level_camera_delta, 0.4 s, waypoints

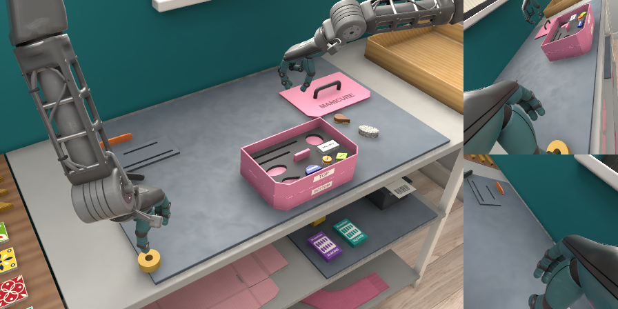R 170 673 1092, 0 100 -1, -89 0 45, 25, tips 15 26 124, 23 66 125, 6 67 125, -10 40 66. L -148 707 613, 0 100 0, -27 0 -96, 58, tips 15 -10 124, 24 -83 125, 7 -83 125, -10 -40 66. Base. Camera 1560, 0 64 77, 100 0 0

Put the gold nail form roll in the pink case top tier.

R500500500500500500501t500500500i500500501m500500500r500500500 L486519489500504500500t500500500i500500500m500500500r500500500 B500500500
